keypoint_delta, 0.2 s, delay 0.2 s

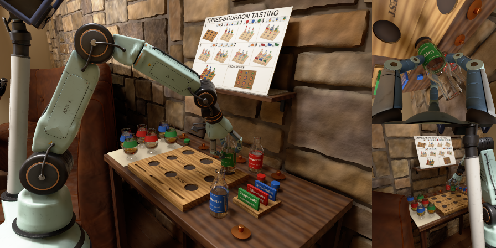R 149 369 878, 36 89 29, 69 -47 55, 50, tips 0 -30 145, 31 17 146, -30 17 146. Base. Camera 486, 0 29 96, 100 1 0

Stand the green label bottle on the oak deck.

R501510502507494507487509490t500503499i481498494m518497495
